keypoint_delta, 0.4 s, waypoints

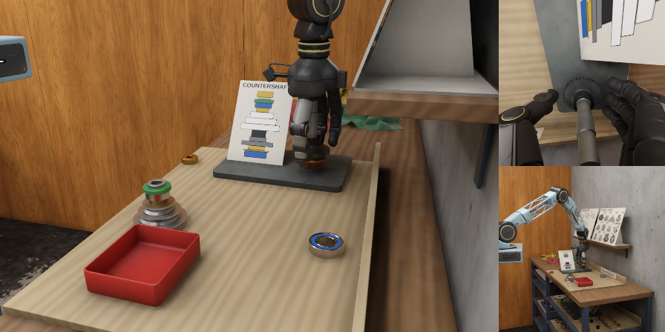R 123 287 850, 1 100 4, 45 -4 89, 85, tips 0 -55 176, 30 53 178, 0 54 178, -30 53 178. Camera 373, -1 37 93, 100 2 0

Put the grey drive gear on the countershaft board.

R498505501503501504500501495t500502500i500498500m500499500r500498500
